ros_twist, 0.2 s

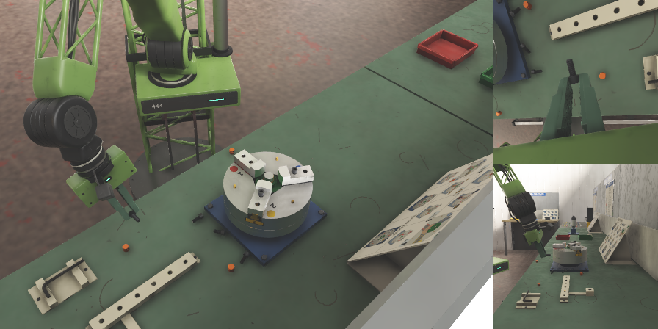R 821 -128 128, 17 34 -93, 52 -83 -21, 12. Base. Camera 1393 -28 838, -68 16 -72, 20 98 2

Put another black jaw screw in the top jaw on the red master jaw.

twist: {linear: {x: -0.059, y: 0.163, z: 0.115}, angular: {x: 0.76, y: 0.37, z: -1.40}}
gripper: {position: 0.000}
cmd_vel: {linear: {x: 0.000, y: 0.000}, angular: {z: 0.00}}
